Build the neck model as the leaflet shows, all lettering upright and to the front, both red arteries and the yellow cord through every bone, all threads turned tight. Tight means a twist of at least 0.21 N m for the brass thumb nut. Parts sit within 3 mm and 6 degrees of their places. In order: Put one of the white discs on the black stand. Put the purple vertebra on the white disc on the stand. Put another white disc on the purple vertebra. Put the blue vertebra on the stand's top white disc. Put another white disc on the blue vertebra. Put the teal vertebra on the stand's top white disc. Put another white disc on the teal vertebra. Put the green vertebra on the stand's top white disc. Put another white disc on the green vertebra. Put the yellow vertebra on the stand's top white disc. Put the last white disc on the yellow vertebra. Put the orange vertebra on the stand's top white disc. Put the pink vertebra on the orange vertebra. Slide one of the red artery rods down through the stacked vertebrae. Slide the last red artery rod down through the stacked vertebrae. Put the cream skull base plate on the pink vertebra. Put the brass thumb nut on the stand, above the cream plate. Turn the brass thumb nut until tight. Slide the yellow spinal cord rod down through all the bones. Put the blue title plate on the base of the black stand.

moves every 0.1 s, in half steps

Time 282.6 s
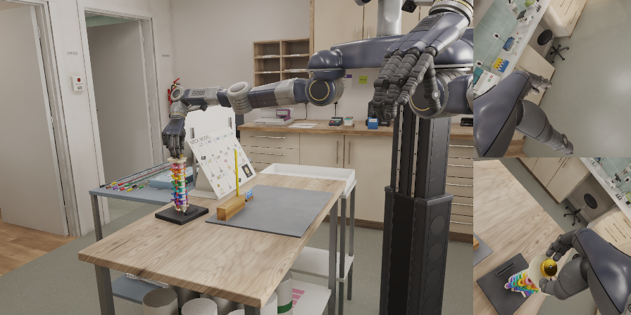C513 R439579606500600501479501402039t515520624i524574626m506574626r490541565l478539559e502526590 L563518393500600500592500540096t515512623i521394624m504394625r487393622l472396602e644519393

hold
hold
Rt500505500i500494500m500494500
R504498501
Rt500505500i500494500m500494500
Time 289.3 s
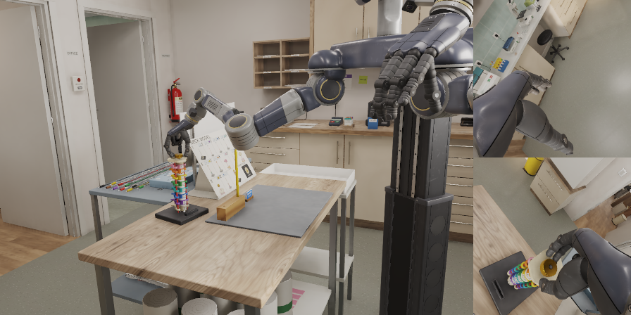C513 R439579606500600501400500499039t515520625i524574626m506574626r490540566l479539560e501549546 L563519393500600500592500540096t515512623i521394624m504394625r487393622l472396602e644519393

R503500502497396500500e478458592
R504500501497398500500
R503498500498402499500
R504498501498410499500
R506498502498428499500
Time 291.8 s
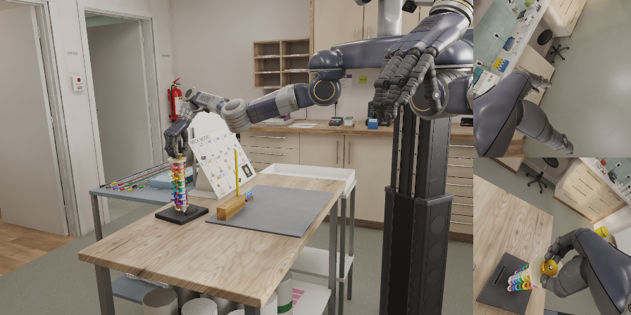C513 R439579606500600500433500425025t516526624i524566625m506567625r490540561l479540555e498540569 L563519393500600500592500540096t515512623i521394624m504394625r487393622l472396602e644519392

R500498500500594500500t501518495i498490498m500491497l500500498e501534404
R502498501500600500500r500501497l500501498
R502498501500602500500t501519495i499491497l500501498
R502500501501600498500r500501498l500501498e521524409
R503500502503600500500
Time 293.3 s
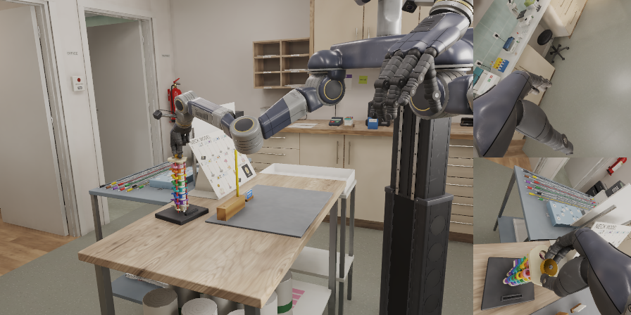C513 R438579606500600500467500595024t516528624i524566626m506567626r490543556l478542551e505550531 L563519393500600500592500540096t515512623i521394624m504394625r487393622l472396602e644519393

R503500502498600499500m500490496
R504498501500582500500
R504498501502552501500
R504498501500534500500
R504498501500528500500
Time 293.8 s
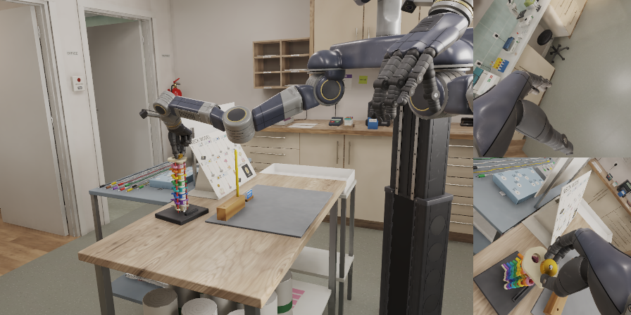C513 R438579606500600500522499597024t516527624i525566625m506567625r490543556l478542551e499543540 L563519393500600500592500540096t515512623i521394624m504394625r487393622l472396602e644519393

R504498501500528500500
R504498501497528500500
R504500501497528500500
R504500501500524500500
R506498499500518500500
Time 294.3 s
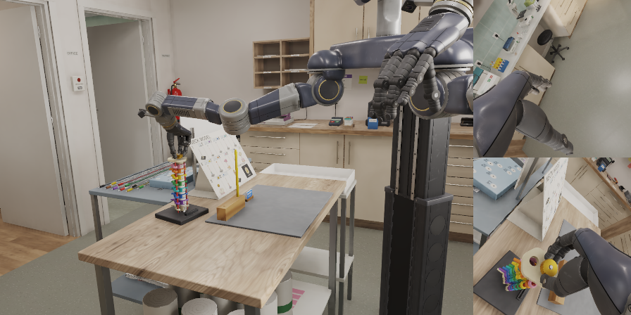C513 R438579606501600501548499588024t516527624i525565625m506566625r490543556l478542551e496538548 L563519393500600500592500540096t515512623i521394624m504394625r487393622l472396602e644519393

R504498498499514502500
R503498500497514500500
R503498500497514500500
R506498499499514502500
R506498499500510500500
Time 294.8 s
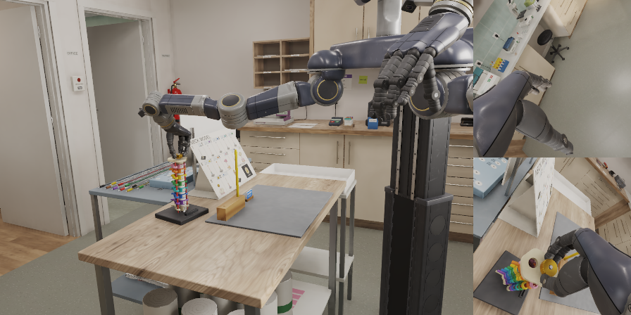C513 R438579606500600500558500581024t516527624i525565625m506566625r490543556l478542551e495534553 L563519393500600500592500540096t515512623i521394624m504394625r487393622l472396602e644519393

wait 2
Rt499517495m500492497
Rt500508498i499496499m500496499
Rt500499500i500501500m500501500
Rt500499500i500502500m500502500
Rt500498500i500503500m500503500
Rt500497500i500504500m500504500
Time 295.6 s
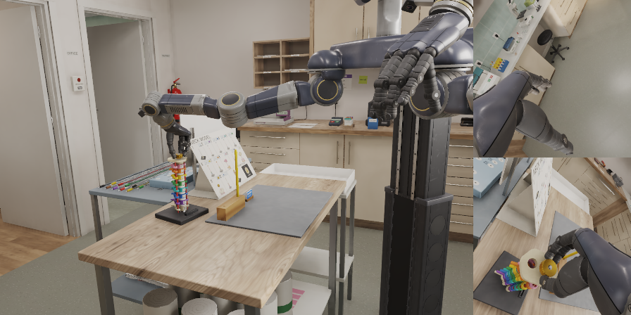C513 R438579606501600500560500580029t516524624i525568625m506568625r490543556l478542551e495533555 L563519393500600500592500540096t515512623i521394624m504394625r487393622l472396602e644519393

Rt500495500i500505500m500505500r500499502l501499502
Rt500496500i499504500r500499504l500499502
Rt499498500r500497505l501498505
Rr500499506l500499503
Rl501498505
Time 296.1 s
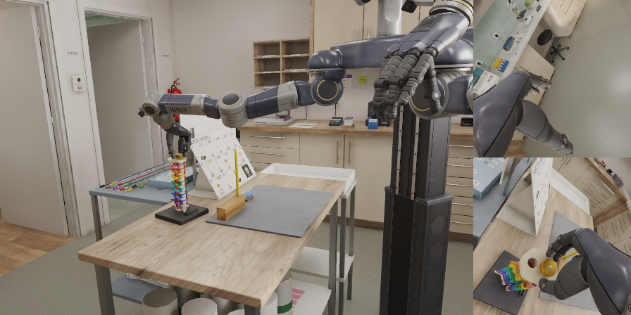C513 R438579606501600500560500580038t515520624i524573625m506573625r490540561l478540555e495533555 L563519393500600500592500540096t515512623i521394624m504394625r487393622l472396602e644519393

Rr500500504l501499504
Rl501499503
R502500501500488500500r500500502l500500502
R502500501499470502500e507524452
R503500500499448502500
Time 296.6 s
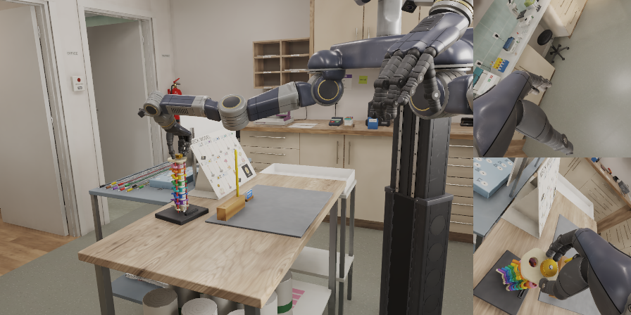C513 R438579606500600499551501586038t515520624i524573625m506573625r490540566l479539559e496536550 L563519393500600500592500540096t515512623i521394624m504394625r487393622l472396602e644519393

R506498499500428500500
R504496498502416501500
R504498501502406501500e534544438
R505498504501400498500
R503498505501402498500e522538485
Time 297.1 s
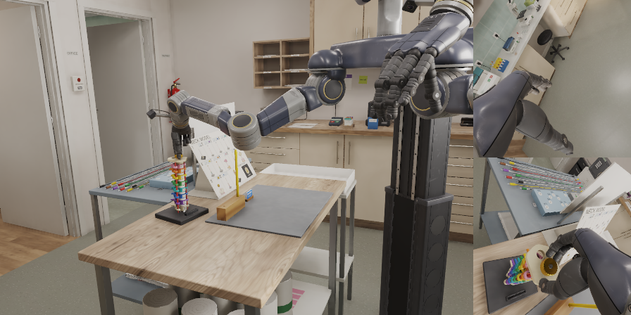C513 R438579606500600499481501598038t515520624i524573625m506573625r490541566l479539560e504548532 L563519393500600500592500540096t515512623i521394624m504394625r487393622l472396602e644519393

R502500504502404501500e518550519
R502500504500402500500
R502500501500402500500
R503500502499400502500
R503500502497398500500
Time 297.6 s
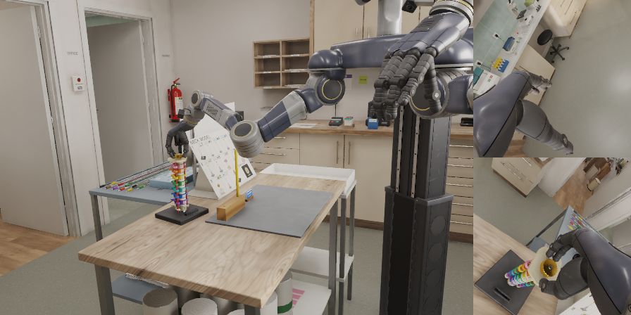C513 R438579606500600501410500544038t515520624i524573625m506573625r490541566l479539560e504554540 L563519393500600500592500540096t515512623i521394624m504394625r487393622l472396602e644519393

R502500501498398499500
R502500501498396499500
R502500501497396500500e480460594
R503498502497398500500
R504498501497404500500
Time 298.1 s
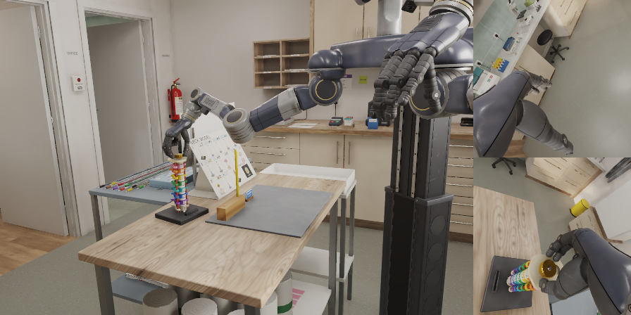C513 R438579606499600501413500451038t515520624i524573625m506573625r490541566l479539560e499546564 L563519393500600500592500540096t515512623i521394624m504394625r487393622l472396602e644519393

R504498501498412499500
R504498501498430499500
R506498502498450499500
R506498499499474502500
R504498498499492502500
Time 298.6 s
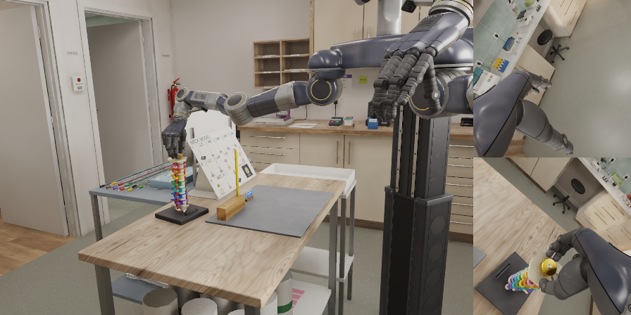C513 R438579607500600500462500408038t515520624i524573625m506573625r490541566l479539560e500535582 L563519393500600500592500540096t515512623i521394624m504394625r487393622l472396602e644519393

hold
hold
Rt500504500i500497500m500497500
Rt500505500i500495500m500495500
Rt500505500
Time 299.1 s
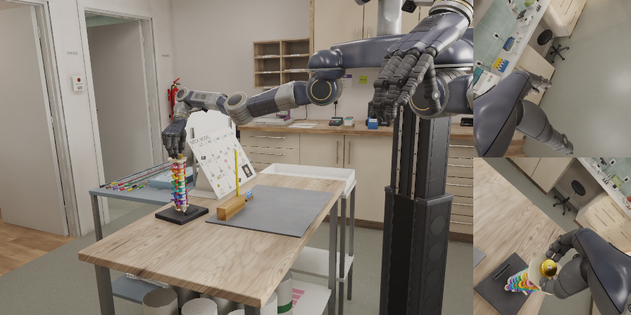C513 R438579606500600500463500407033t515523624i524570625m506571625r490541566l479539560e500535583 L563519393500600500592500540096t515512623i521394624m504394625r487393622l472396602e644519393

Rt500505500i500495500m500495500
Rt500501500i500495500m500495500
Rt500499500i500495500m500495500
Rt500504499i500499499m500499499
Rt501513497i499497499m500497498r500500498l500500498
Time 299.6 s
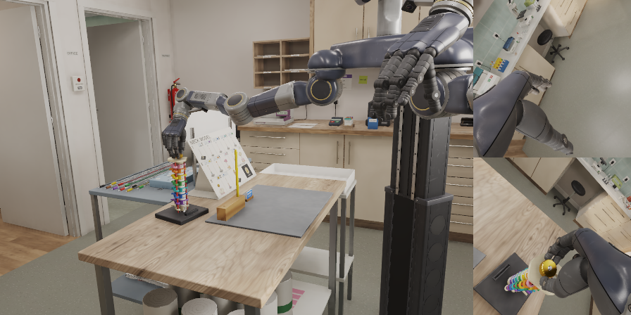C513 R438579606500600500463500407027t515523625i524565626m506566626r490541566l479539560e500535583 L563519393500600500592500540096t515512623i521394624m504394625r487393622l472396602e644519393

Rt502520495i499494498m500494497r500500497l501500497
Rt502520494i499492498m500492497
R503498500500502500500i499491498r500500497l501501497
R501498498500518500500t501518495m500491497r500500497
R501498498500540500500l500500498
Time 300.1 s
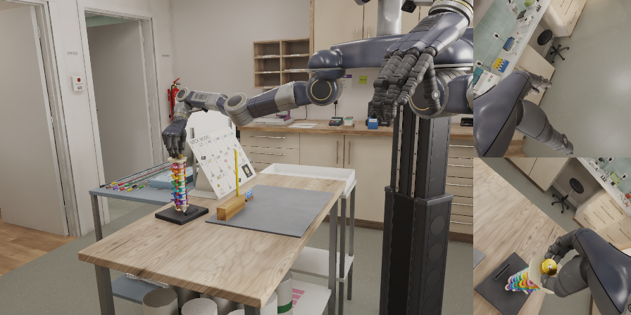C513 R438579607500600500460500408024t515527624i524566625m506566625r490541562l479540556e500537581 L563518393500600500592500540096t515512623i521394624m504394625r487393622l472396602e644519393

R501498498501562498500i498491497r500500497l500500498e490542429
R500498500501580498500
R503498500502592501500r500501497l500501498
R503498500502598501500
R502498501501600498500e513534406
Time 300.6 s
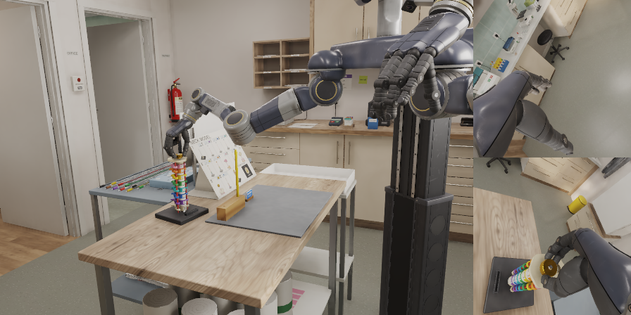C513 R438579606500600500407500464024t514527624i524565625m506566625r491541558l479541553e500550558 L563519393500600500592500540096t515512623i521394624m504394625r487393622l472396602e644519392

R502498501501602498500t503519495r499501498l500501498
R502498501500602500500
R502498501500602500500e523516426
R502498501501602498500
R503498500503602500500
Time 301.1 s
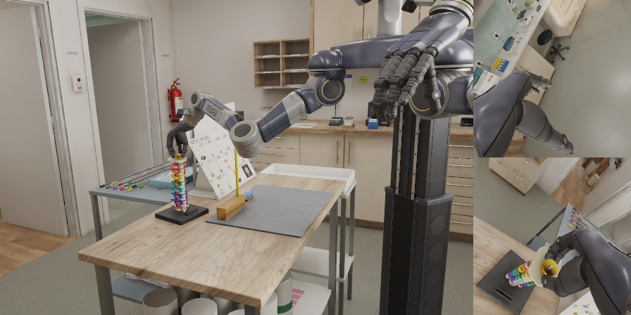C513 R438579606500600499412501547024t514527624i524566625m506566625r490542556l478542551e505555538 L563519393500600500592500540096t515512623i521394624m504394625r487393622l472396602e644519393

R503498500503600500500
R502498501501600498500
R502500501501602498500t504517495r500501500
R502500501501602498500
R502498501501596498500
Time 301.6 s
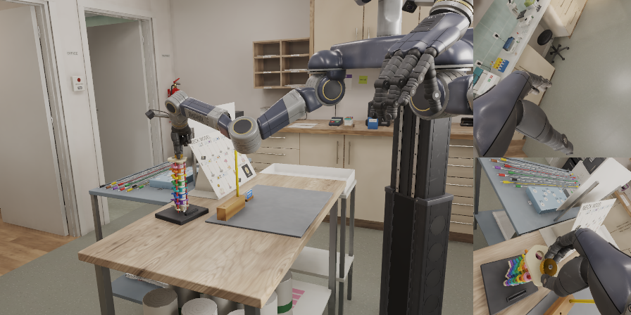C513 R438579606500600499488501599024t515528624i524566625m506567625r490542556l478542551e502550538 L563519393500600500592500540096t515512623i521394624m504394625r487393622l472396602e644519393

R502500501500590500500
R502500501500580500500
R502498501500562500500
R502498501500540500500
hold
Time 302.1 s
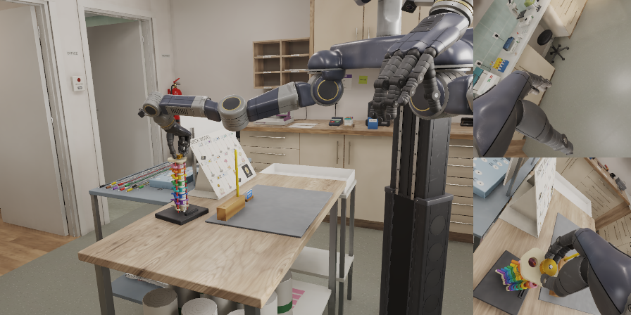C513 R438579606501600500557500582024t515527624i524566625m506566625r490543556l478542551e495535555 L563519393500600500592500540096t515512623i521394624m504394625r487393622l472396602e644519393

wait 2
Rt501510498i499495499m500495499
Rt500501500i500499500m500499500
Rt500499500i500501500m500501500
Rt500498500i500503500m500503500
Rt500497500i500504500m500504500
Rt500495500i500506500m500505500r500499502l500499501
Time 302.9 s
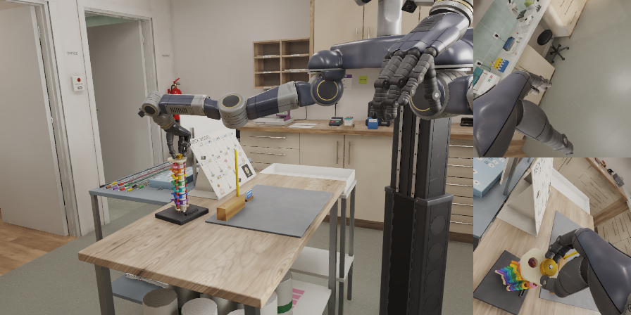C513 R438579606500600500560500580030t515525625i524569625m506570626r490543556l478542551e495534556 L563519393500600500592500540096t515512623i521394624m504394625r487393622l472396602e644519393

Ri500504500r500500504l500499503
Rr500499503l501498506
Rr500498506
Rl500499502
Rr500499505l500500502
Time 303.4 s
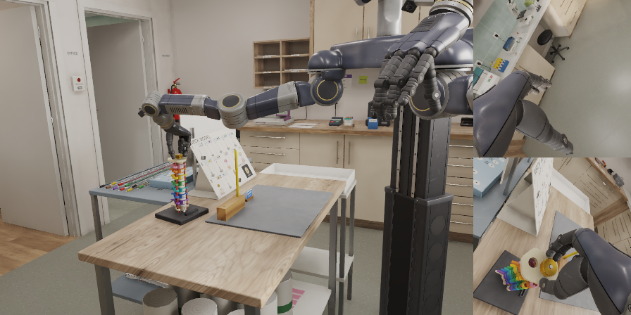C513 R438579606500600500560500580038t515521625i524573625m506573626r490540563l479539556e495534556 L563519393500600500592500540096t515512623i521394624m504394625r487393622l472396602e644519393

Rr500500502
R504498501500492500500r500500502
R504498501500474500500l500500502e507526459
R503500500499452502500
R503500500500432500500
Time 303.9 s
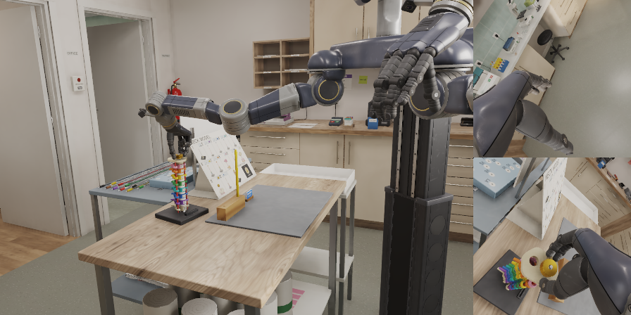C513 R438579606500600499543501590038t515520625i524573625m506573626r490540566l478539559e497540547 L563518393500600500592500540096t515512623i521394624m504394625r487393622l472396602e644519393

R503498500502418501500l501500501
R503498500500408500500e535550439
R503498502500402500500
R505498504502400501500
R505498504502402501500
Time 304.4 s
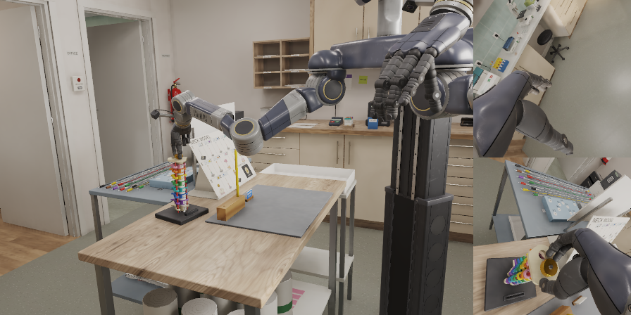C513 R438579606500600499458501591038t515520625i524573625m506573626r490540566l479539560e505553534 L563519393500600500592500540096t515512623i521394624m504394625r487393622l472396602e644519393

R502498504500404500500
R502500504500402500500
R502502504500400500500
R502500501500398500500e477484561
R502500501500398500500
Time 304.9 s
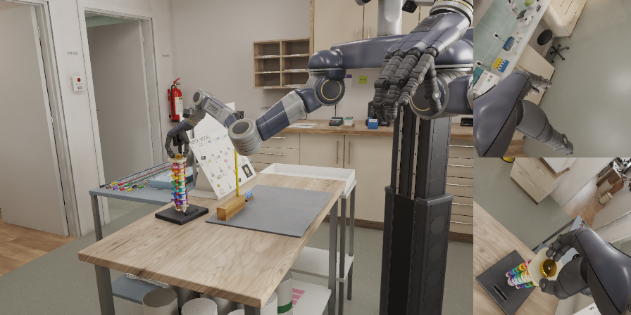C513 R438579606500600501402500520038t515520625i524573625m506573626r490540566l479539560e503553543 L563519393500600500592500540096t515512623i521394624m504394625r487393622l472396602e644519393

R502500501497398500500
R502500501497396500500e479462595
R503498502498398499500
R504498501498402499500
R504498501498408499500
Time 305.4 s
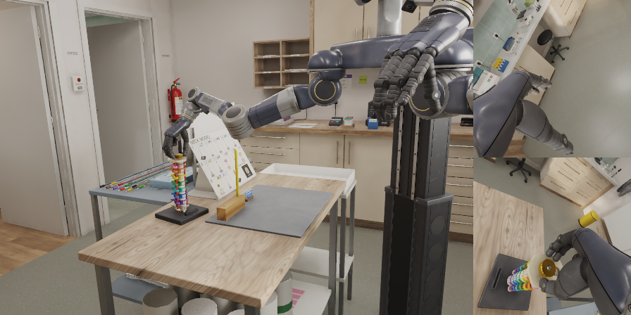C513 R438579606500600501427501432038t515520625i524573625m506573626r490540566l479539560e499543568 L563519393500600500592500540096t515512623i521394624m504394625r487393622l472396602e644519393

R504498501497426500500
R506498502497448500500
R506498499500470500500
R504498498500488500500
hold
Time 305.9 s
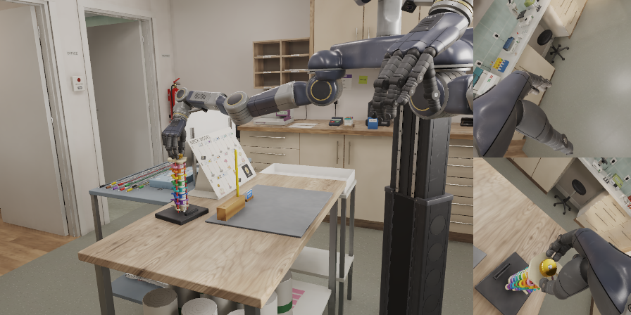C513 R438579606500600500463500407038t515520625i524573625m506573626r490540566l479539560e500534583 L563518393500600500592500540096t515512623i521394624m504394625r487393622l472396602e644519393

hold
hold
hold
Rt500506500i500495500m500494500
hold
Ri500495500m500494500
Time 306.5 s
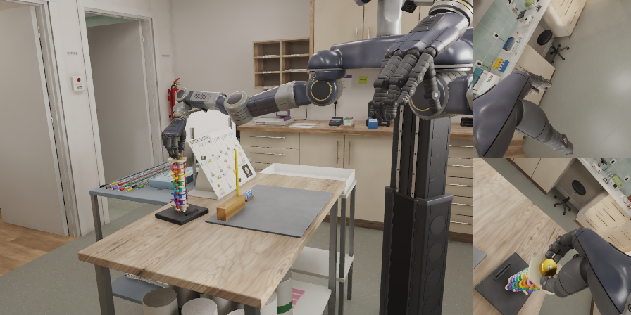C513 R438579606500600500463500407029t515525625i524569625m506568626r490540566l479539560e500534583 L563519393500600500592500540096t515512623i521394624m504394625r487393622l472396602e644519393

Rt500502500i500495500m500494500
Rt500499500i500495500m500494500
Rt500502499i499499500m500498499
Rt501510498i499497499m500497498r500500499l500500499
Rt502518495i499495498m500494497r500500497l500500497
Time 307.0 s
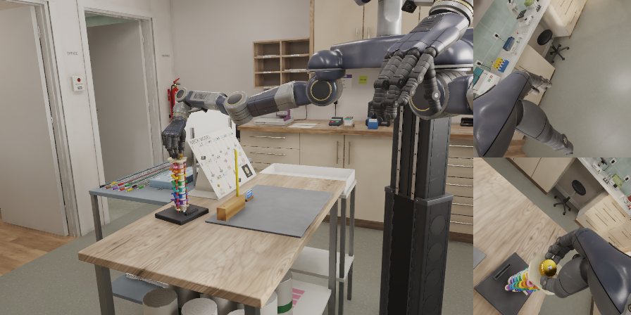C513 R438579606500600500463500407026t515525624i524567625m506566626r490540565l479539559e500534583 L563519393500600500592500540096t515512623i521394624m504394625r487393622l472396602e644519393

R503498502500506500500t502521494i499492497m500491496
R502498501502524501500r500500497l501500497
R503498500502546501500t502518495i499491497m499490496r500500497l501501498
R503498500500568500500l501501498e492542420
R503498500500584500500r500500497l500500498
